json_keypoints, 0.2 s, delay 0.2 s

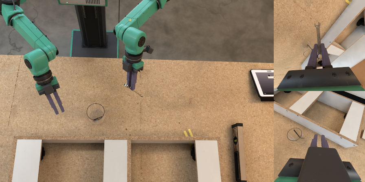R 706 -54 205, 65 30 -69, 42 -91 0, 13. L 603 239 230, 51 -1 -86, 65 66 38, 12. Camera 968 169 1281, -31 9 -95, 1 100 9
{"right": {"points": [627.8, -90.2, 288.0, 699.5, -39.4, 204.6, 713.3, -69.5, 204.8]}, "left": {"points": [542.3, 239.7, 333.2, 613.7, 249.4, 236.0, 593.2, 228.4, 224.0]}}

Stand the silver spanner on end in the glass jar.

{"right": {"points": [627.8, -90.0, 288.3, 699.3, -39.4, 204.7, 713.2, -69.4, 204.9]}, "left": {"points": [561.0, 227.8, 338.2, 633.6, 212.1, 243.4, 622.4, 195.9, 239.7]}}
